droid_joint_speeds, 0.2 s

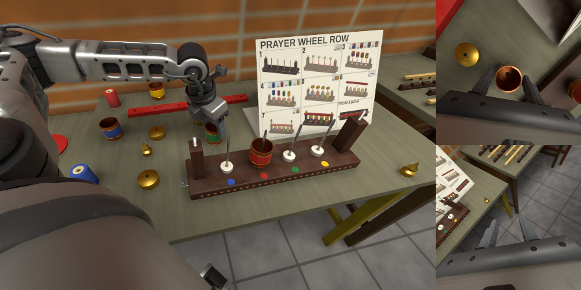R joints 84 93 -57 130 -95 71 32, 413 -339 1017, 70 10 -71, 15 -99 0, 43. L joints 82 75 -89 118 -104 72 36, 420 314 807, 25 -4 -97, -16 -99 0, 61. Torso joints 297. Base. Head 38 47. Camera 103 50 1171, 54 43 -73, 62 -78 0

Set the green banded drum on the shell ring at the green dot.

[0.00, 0.00, 0.00, 0.00, 0.00, 0.00, 0.00, 0.60, 0.00, 0.00, 0.00, 0.00, 0.00, 0.00, 0.00, 0.48, 0.000, 0.000, 0.000, 0.00, 0.00, 0.00]
